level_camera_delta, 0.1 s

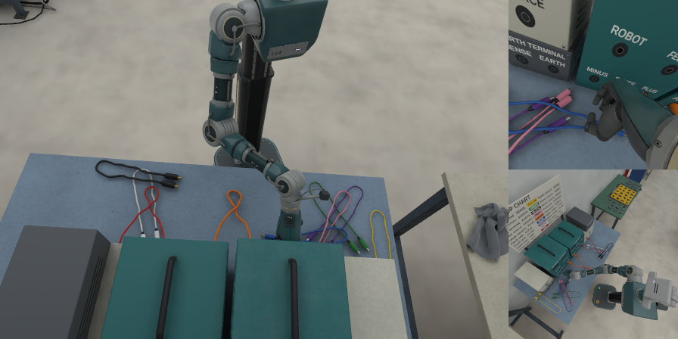R 227 1053 327, 29 96 -6, -20 0 -98, 8, tips 17 30 107, 18 63 108, 6 43 74, -10 40 66, -21 39 60. Base. Camera 1108, 7 87 49, 100 -8 0

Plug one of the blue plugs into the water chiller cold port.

R507521501500500500501t500500500i500500500m500500501r500500500l500500499 B500500500
